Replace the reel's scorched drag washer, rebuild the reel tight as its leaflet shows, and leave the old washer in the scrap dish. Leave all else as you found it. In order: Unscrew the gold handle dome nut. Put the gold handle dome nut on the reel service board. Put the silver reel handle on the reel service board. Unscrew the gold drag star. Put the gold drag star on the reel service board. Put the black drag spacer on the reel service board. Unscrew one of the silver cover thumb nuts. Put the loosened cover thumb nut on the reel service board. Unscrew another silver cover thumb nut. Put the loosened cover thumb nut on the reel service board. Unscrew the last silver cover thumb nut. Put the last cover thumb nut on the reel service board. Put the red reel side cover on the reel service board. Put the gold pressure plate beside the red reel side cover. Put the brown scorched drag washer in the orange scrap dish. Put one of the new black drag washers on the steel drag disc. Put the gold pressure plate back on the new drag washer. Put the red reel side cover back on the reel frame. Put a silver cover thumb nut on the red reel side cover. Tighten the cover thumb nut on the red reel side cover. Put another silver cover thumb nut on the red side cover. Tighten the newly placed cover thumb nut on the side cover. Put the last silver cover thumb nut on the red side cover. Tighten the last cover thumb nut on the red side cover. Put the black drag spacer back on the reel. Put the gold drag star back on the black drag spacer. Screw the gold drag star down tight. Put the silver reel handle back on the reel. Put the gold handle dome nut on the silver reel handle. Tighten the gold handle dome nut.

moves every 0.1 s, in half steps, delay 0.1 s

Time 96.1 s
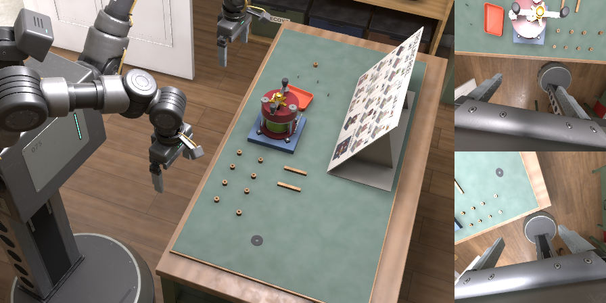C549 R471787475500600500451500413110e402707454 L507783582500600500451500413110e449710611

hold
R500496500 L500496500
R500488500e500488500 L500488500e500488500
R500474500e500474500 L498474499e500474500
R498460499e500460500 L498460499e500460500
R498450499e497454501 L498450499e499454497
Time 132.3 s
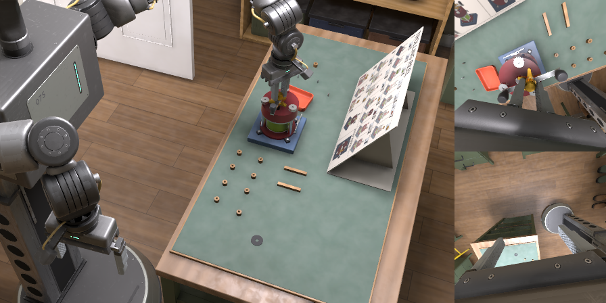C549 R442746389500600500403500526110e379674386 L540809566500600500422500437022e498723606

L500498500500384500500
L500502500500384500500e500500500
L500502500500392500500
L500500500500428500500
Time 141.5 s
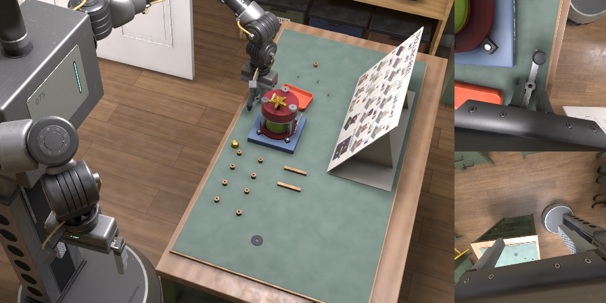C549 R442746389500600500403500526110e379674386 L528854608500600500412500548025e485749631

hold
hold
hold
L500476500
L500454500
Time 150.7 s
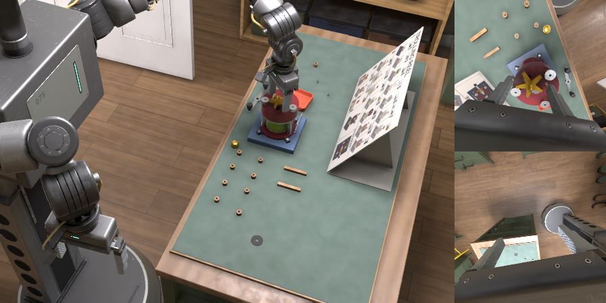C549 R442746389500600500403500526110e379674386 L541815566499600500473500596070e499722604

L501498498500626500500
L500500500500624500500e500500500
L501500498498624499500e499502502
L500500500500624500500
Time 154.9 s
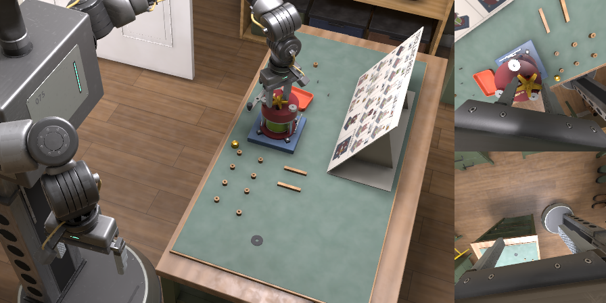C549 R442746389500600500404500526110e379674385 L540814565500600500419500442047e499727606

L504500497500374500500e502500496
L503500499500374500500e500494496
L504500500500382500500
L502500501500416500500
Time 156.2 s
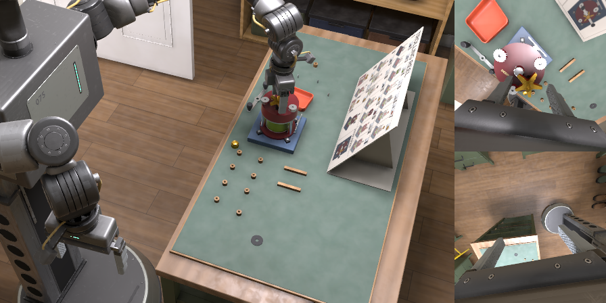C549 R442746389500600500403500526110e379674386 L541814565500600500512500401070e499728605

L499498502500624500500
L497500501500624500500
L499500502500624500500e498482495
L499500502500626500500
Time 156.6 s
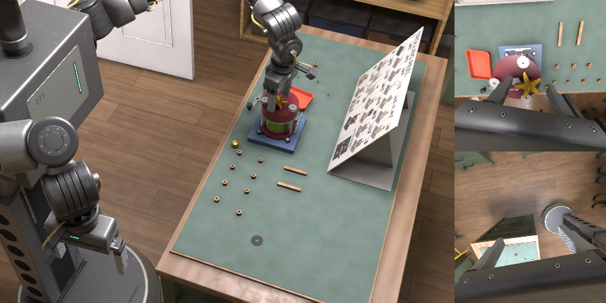C549 R442746389500600500403500526110e379674386 L541814565500600500434500425070e499724604

L500498500500626500500e498492499
L498500499500626500500
L499500502500624500500e500506504
L499500502500624500500
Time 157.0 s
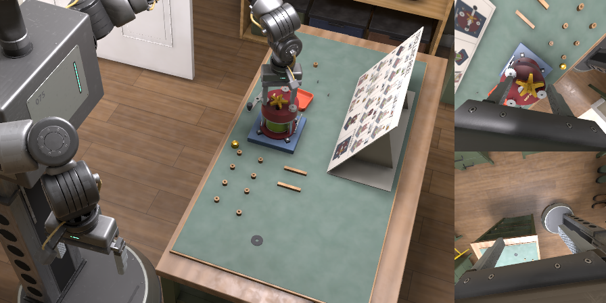C549 R442746389500600500403500526110e379674386 L540814565500600500400500502070e499722604

L499500502500624500500e500506504
L499500502500624500500
L499500502500624500500
L499498502500624500500e499500502
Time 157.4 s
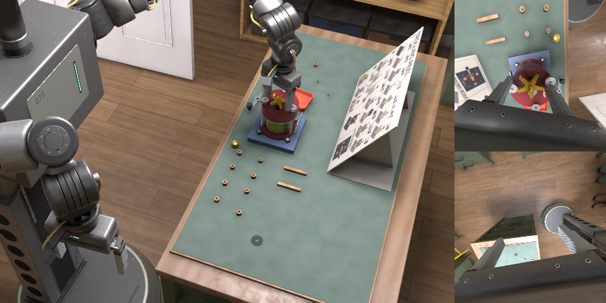C549 R442746389500600500403500526110e379674385 L540814565500600500436500577070e499722604

L500500500500624500500
L499500502500624500500e498502504
L499500502500624500500
L499500502500626500500e498500504
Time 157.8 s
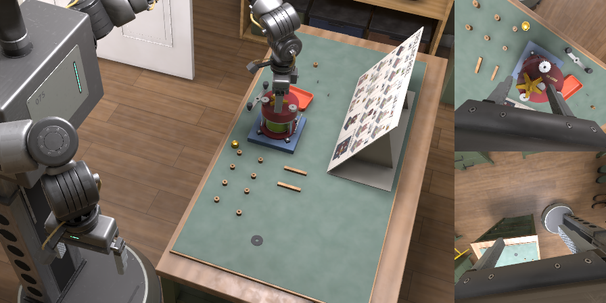C549 R442746389500600500403500526110e379674386 L540814566500600500516500599070e498722604

L500498500500626500500
L497500501500626500500e500504504
L498500499500624500500
L499500502499624502500e498502504
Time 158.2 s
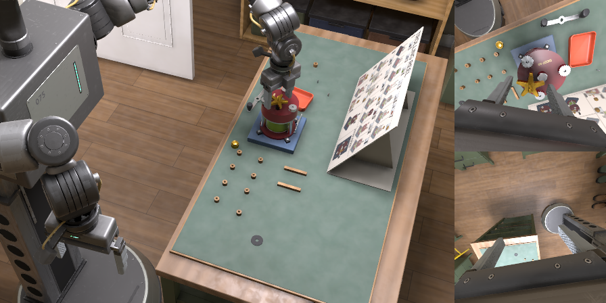C549 R442746389500600500404500526110e379674385 L540814566500600500591500542070e498722604

L499500502499624502500e500508504
L499500502500624500500
L499500502500618500500
L499500502500586500500
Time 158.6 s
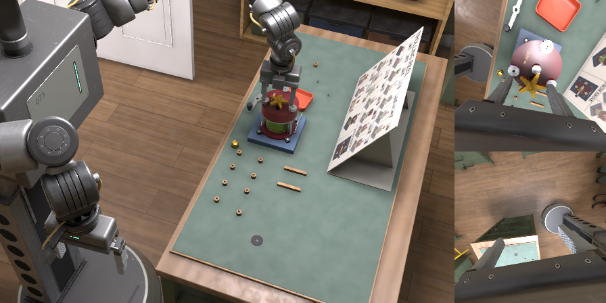C549 R442745389500600500404500526110e379674385 L540814566500600500595500469070e498722605

L500498500500546500469
L500498500500518500500
hold
hold
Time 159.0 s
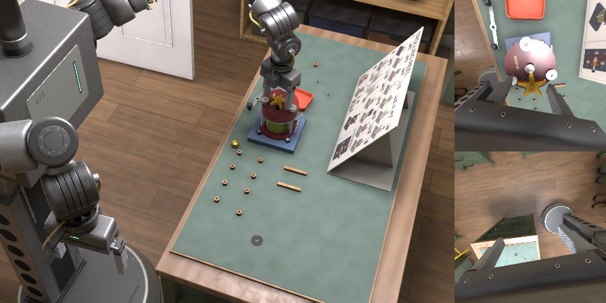C549 R442746389500600500403500526110e379674385 L540814566500600500575500434070e498721604

hold
hold
hold
L500500500
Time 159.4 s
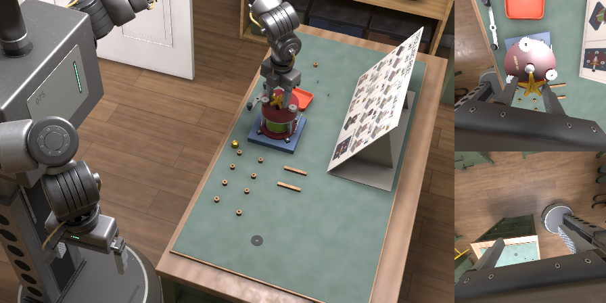C549 R442746389500600500403500526110e379674385 L540814566500600500575500433047e498721604

hold
hold
L499500497500452500500
L499500497500404500500
L500500496500376500500
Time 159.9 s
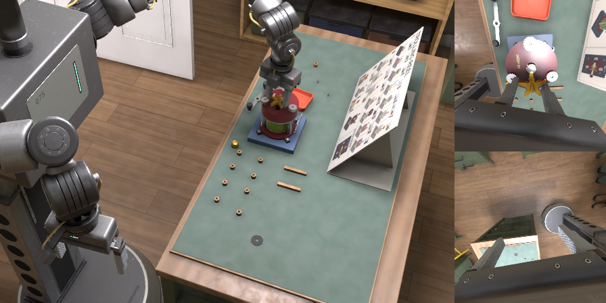C549 R442746389500600500403500526110e379674385 L540814566500600500586500450047e498721604

L500500496500376500500e501512503
L500500496500376500500
L502500496500376500500
L502500496500374500500
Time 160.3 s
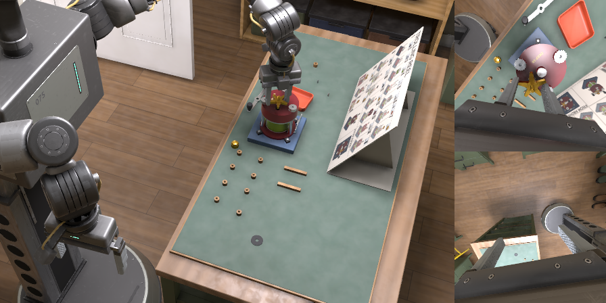C549 R442746389500600500403500526110e379674386 L540814565500600500591500542047e498725606

L504500497500374500500e504508497
L504500497500374500500e503498495
L504500500500374500500
L504500500500376500500e500494496
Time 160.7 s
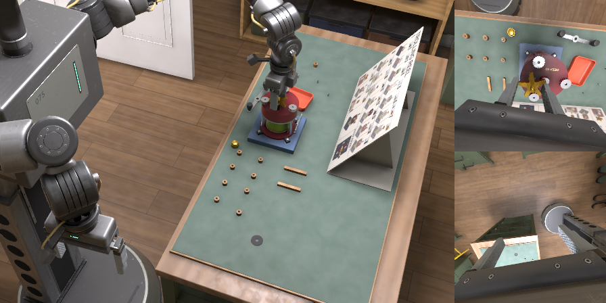C549 R442746389500600500404500526110e379674385 L540814565500600500527500596047e499727605

L504500500500374500500
L504500502500374500500e502500496
L504500502500374500500e501500498
L503500504500376500500
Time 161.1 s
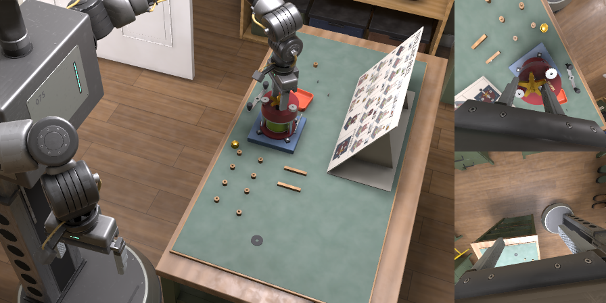C549 R442745389500600500403500526110e379674386 L541814565500600500454500589047e499727605

L503500504500376500500e501500498
L500500504499374502500e500498500
L500500504500374500500
R500500500 L500500504500374500500e499500502
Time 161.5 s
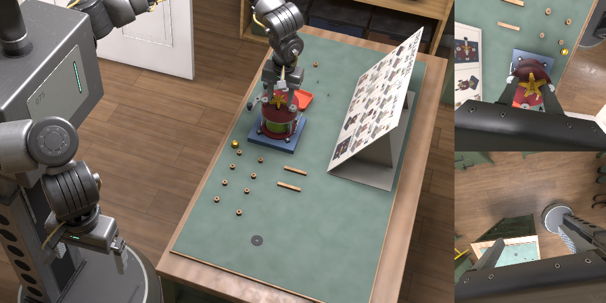C549 R442746389500600500403500526110e379674385 L542814565500600500403500523047e499726605

L498500504500376500500
L498500504500376500500e497492501
L496500503499374502500
L496500503500376500500e498500504
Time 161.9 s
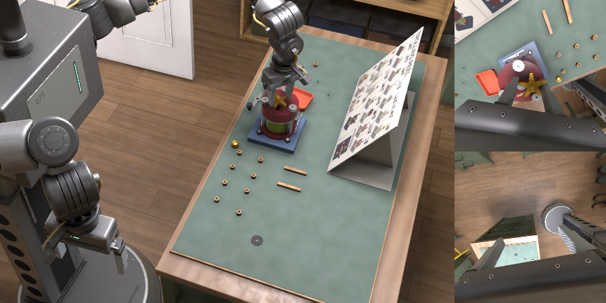C549 R442746389500600500403500526110e379674386 L541814566500600500426500432047e499726605

L495500502500376500500e498496504
L496500500500376500500
L496500500500382500500
L496500500498416499500e499510506
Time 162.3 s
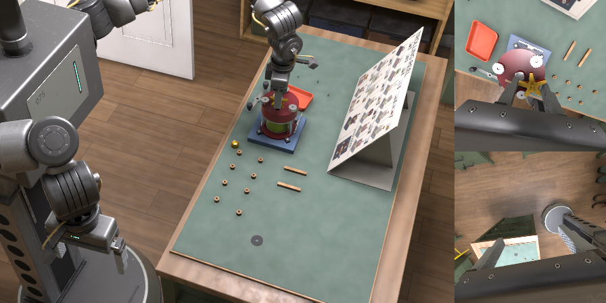C549 R442746389500600500403500526110e379674385 L541814567500600500492500400047e499726606

L498500499500454500523
L498500499500482500500
hold
hold
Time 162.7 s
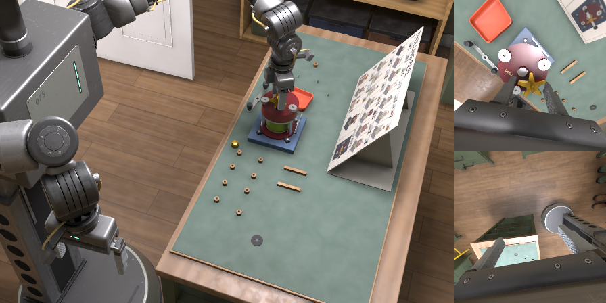C549 R442746389500600500403500526110e379674385 L540814566500600500522500403070e499728607

hold
hold
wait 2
L500500500500546500500
L501500498500590500500
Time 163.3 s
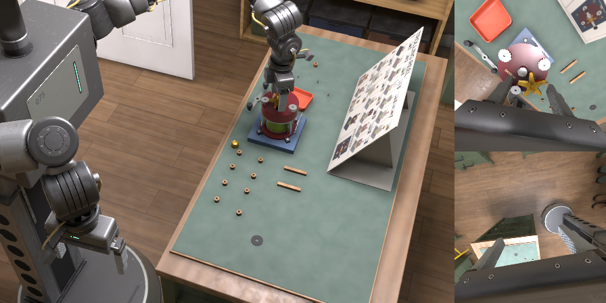C549 R442746389500600500403500526110e379674386 L540814567500600500520500402070e499728607

L501500498500616500500e499482493
L499498497500620500500
L499498497500620500500
L499498497500620500500e500482491
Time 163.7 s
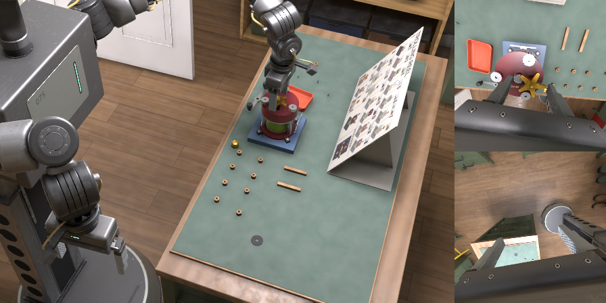C549 R442746389500600500403500526110e379674386 L540814566500600500437500422070e498725606

L501500498500620500500
L500500500500620500500
L498500499500618500500
L499500497500620500500
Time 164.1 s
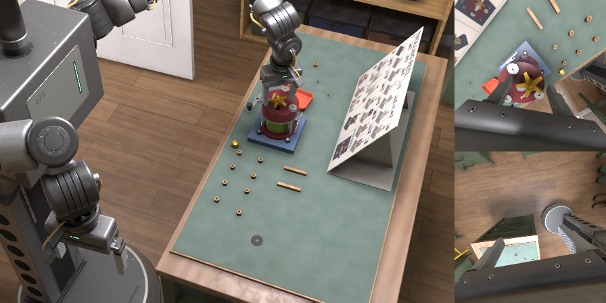C549 R442746389500600500403500526110e379674385 L540814566500600500402500483070e498722605

L499500497500620500500e502506501
L501500498500618500500
L500500500500620500500
L501500498500620500500e501502498
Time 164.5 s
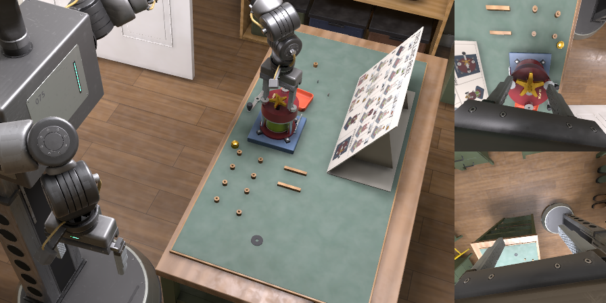C549 R442746389500600500403500526110e379674385 L540814565500600500420500560070e498722604

L499498497500620500500
L499500497500618500500e501508503
L499500497500618500500
L498500499500614500500
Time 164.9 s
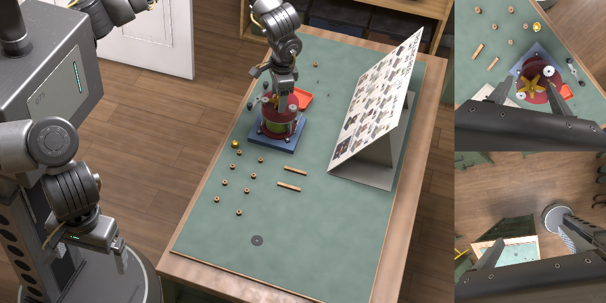C549 R442746389500600500403500526110e379674385 L540814565500600500490500600070e499722604

L500498500500582500500
L500500500500546500469
L500500500500518500500
hold
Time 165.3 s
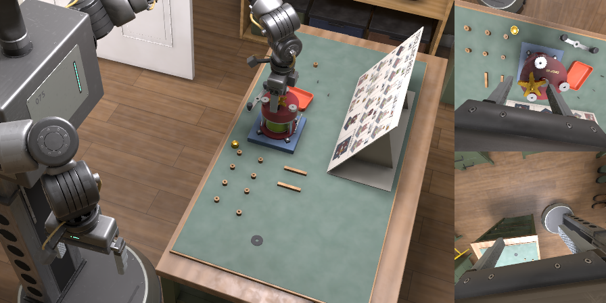C549 R442746389500600500403500526110e379674385 L540814565500600500539500592061e499721603

hold
hold
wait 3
L502496501500450500500
L503494499500402500500
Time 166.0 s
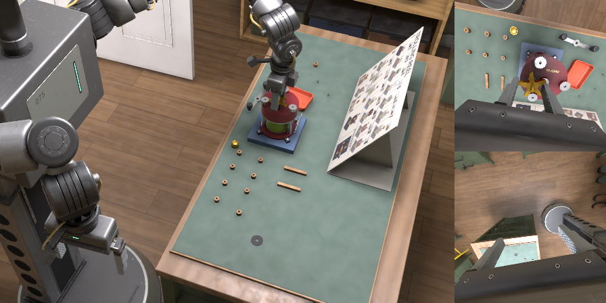C549 R442746389500600500403500526110e379674385 L540814565500600500540500592047e499721603

L504494500500374500500
L504494502500372500500
L504494502500372500500
L503494504500372500500e499502502
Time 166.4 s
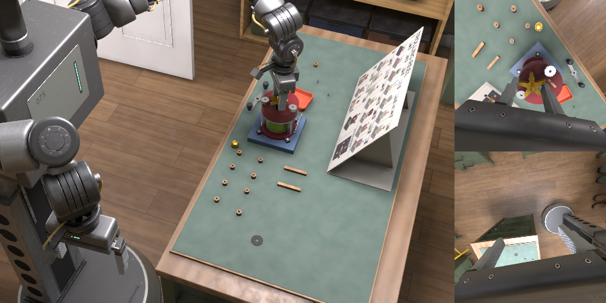C549 R442746389500600500403500526110e379674385 L541814565499600500466500594047e499725604

L503494504500372500500
L500494504500372500500e500500500
L500494504500372500500e500496500
L500494504502372501500
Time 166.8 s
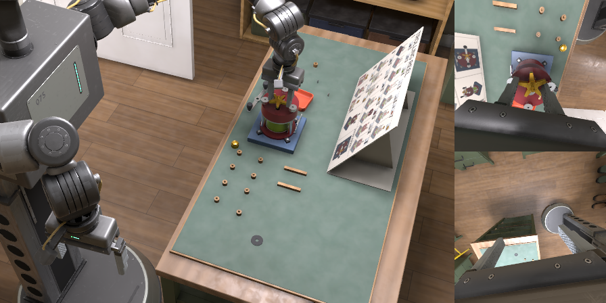C549 R442746389500600500403500526110e379674386 L542814565500600499406500534047e499727605

L498494504502372501500e500498500
L498494504500372500500e497492501
L496494503500372500490
L496494503500372500500e499498502
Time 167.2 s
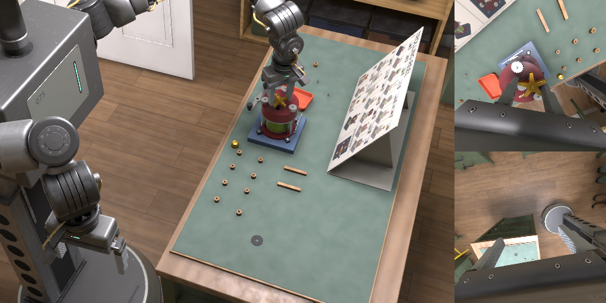C549 R442746389500600500403500526110e379674386 L541814566500600500420500439047e499726606

L495498502499372502500e499498502
L495500502499380502500
L497502501500422500500
L499500502500466500500
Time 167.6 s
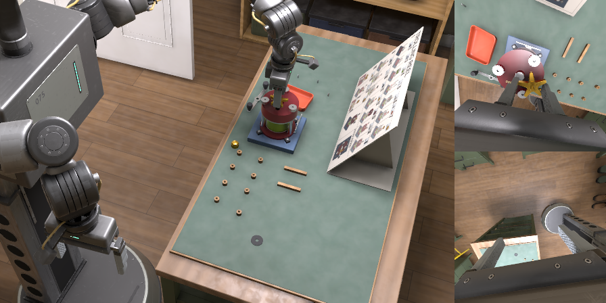C549 R442746389500600500403500526110e379674385 L541813567500600500492500400047e498727607

L500500500
hold
hold
L500478500e497478496
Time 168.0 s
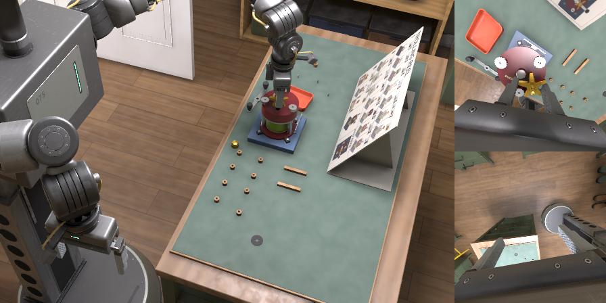C549 R442746389500600500403500526110e379674386 L541813567500600500499500400047e498727607

L500458500e494460495
L499450502e491456496
L500458509e489470504
L501478534502502501500e490490517
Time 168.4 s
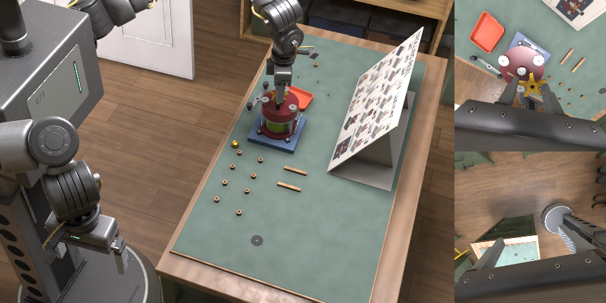C549 R442746389500600500403500526110e379674386 L541806567500600499498499400047e497720607

L505500563e486506533
L508522595500504500500e479518552
L508536613e473522560
L508544622500504500500
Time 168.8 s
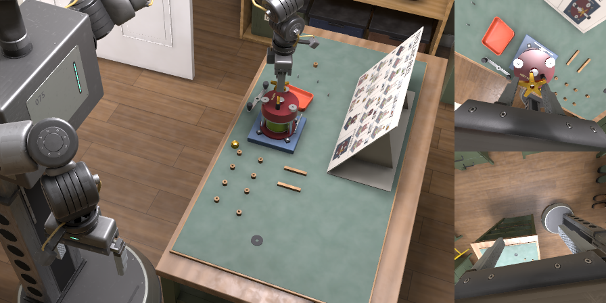C549 R442746389500600500403500526110e379674385 L542806577500600500497500400047e494721612

L507550619501504498500
L506554616501504498500
L507560614500504500500
L509564611500504500500
